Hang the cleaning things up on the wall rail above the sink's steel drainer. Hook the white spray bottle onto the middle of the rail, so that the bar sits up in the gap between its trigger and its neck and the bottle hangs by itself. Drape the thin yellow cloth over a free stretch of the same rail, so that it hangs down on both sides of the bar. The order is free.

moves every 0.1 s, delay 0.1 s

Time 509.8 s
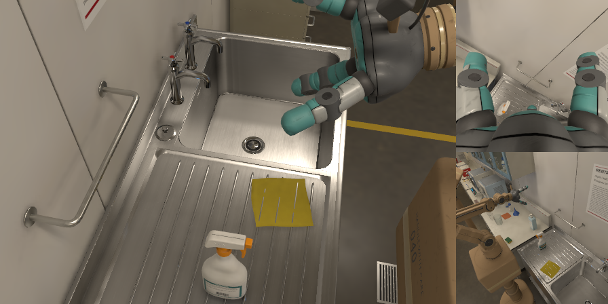C551 R518575341405529507507500600133t500420620i570540620m430540620e678548330

hold
R499504501502499499500t500504500i497498500m503498500
R497511502506498496500t500507500i494496500m506496500
R494523503512496492500t500510500i492495500m508495500
R491534505518493489500t500510499i491495499m509495499
R489541506522490486500t500511499i491495499m509495499
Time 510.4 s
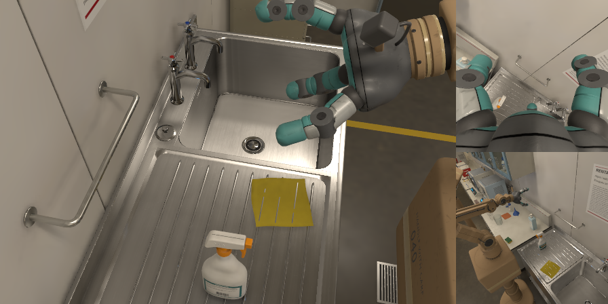C551 R516582342407536506502487599122t500428620i562536620m438536620e675546330

R489543506524489484500t500511499i491495499m509495499
R490542506523488483500t500511500i491495500m509495500
R490540506523486483500t500511500i490494500m510494500
R491538506522484483500t500511500i490494500m510494500
R491537506521483484500t500505500i496498500m504498500
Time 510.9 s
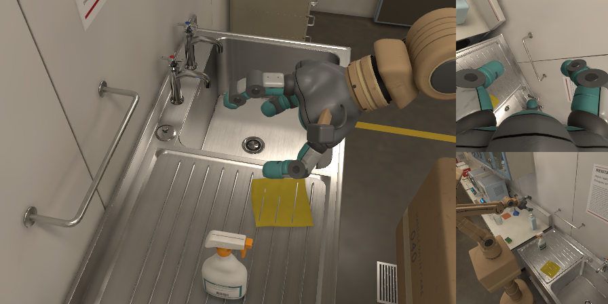C551 R510605345419558506471451582091t500445619i549528620m451528620e657538330

R491536505520482484500t500506499i492496499m508496499
R492535504519481483500t500501500i499499500m501499500
R492533504518480483500t500504500i496498500m504498500
R492532505517479484500t500505500i494496499m506496499
R493531504516478484500t500512498i484491496m516491496
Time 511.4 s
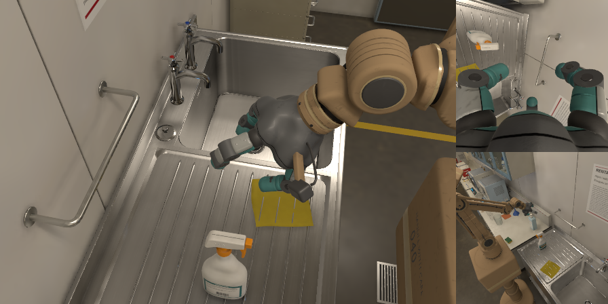C551 R506624348437577505432442545077t500451619i543525619m457525619e635533332

R494531504514477484500t500500501i499500500m501500500
R494530504513477484500t500497501i503502501m497502501
R493529504512476484500t500495501
R494528503510475484500
R494527503508474484500
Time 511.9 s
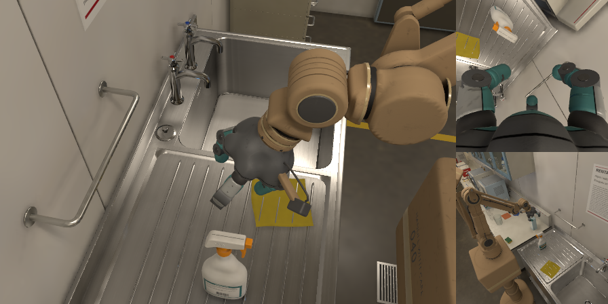C551 R502641350460591504409460496071t500453620i539523619m461523619e612533335

R495527503507473484500
R495526503506473485500
R495526503504473485500
R495525503503472485500
R495525502501472486500
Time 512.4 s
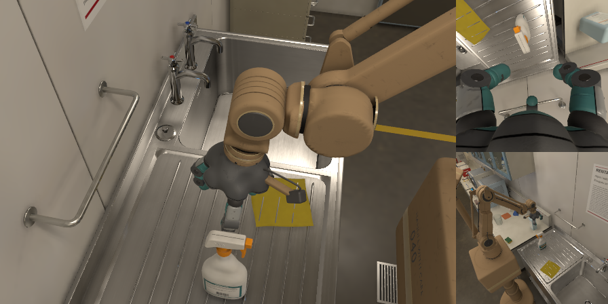C551 R500655351486599500415488448072t500453620i540523619m460523619e591539339

R495525502500472486500
R496524502498472486500
R496524502497472486500
R497524502495473487500
R497525502494474488500
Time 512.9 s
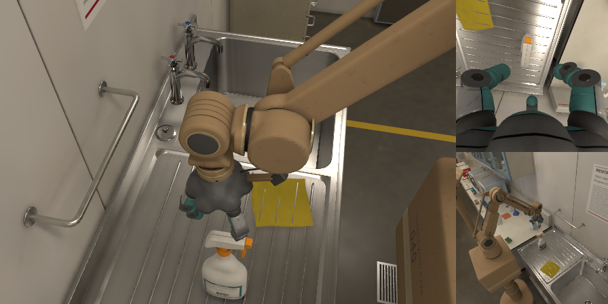C551 R498669353512599496452503412073t500453620i540523619m460523619e572550342

R497527502494479490500
R498530501496486493500
R498527501498492496500
R499520500
R501511500
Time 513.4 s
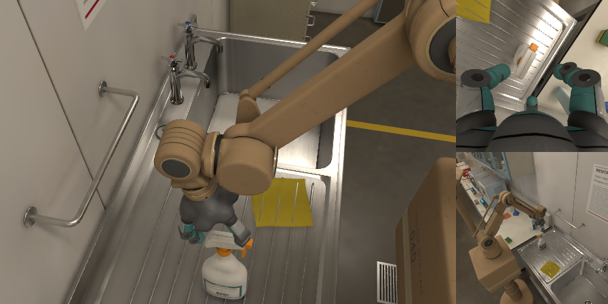C551 R496683353527596494479500402073t500453620i540523619m460523619e558563344

R501504500
hold
hold
R500500500
R501506501t500504500i497498500m503498500
R501512501t500507500i494496500m506496500
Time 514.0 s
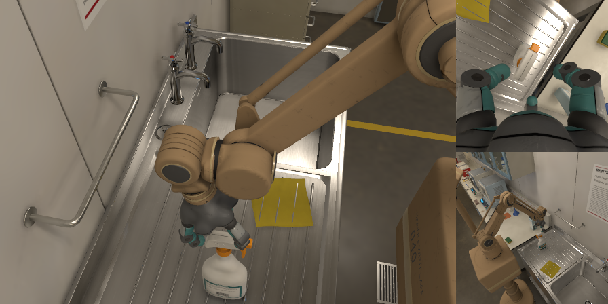C551 R496685353527596494479500402073t500453620i540523619m460523619e556565344

R500520502t500510500i491495500m509495500
R500525502t500511500i490494500m510494500
R500525502t500512500i490494500m510494500
R501522502t500512500i490494500m510494500
R501517502t500506500i495497500m505497500
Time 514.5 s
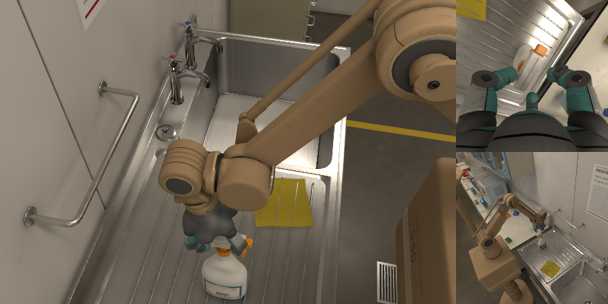C551 R496695354527596494479500402052t500464620i532518620m468518620e551572346

R501512502t500505497i493496496m507496496
R500506501t500509494i487492491m513492491
Rt500515490i481489485m519489485
Rt500515491
Rt500516490i486491489m515491489
